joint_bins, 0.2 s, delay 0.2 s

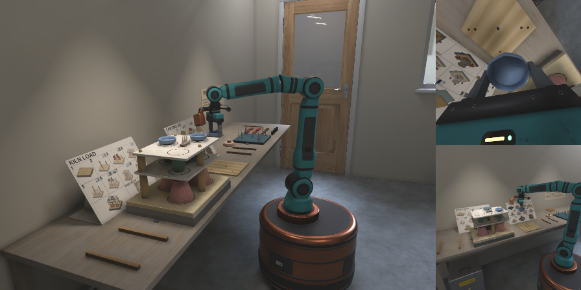R joints -7 -9 105 0 84 -26, 562 61 235, 0 -1 -100, -55 83 -1, 79. Base. Camera 533 1759 648, 1 -96 -27, -100 0 -3

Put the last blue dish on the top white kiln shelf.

115 135 112 129 135 139 163 128 128 128
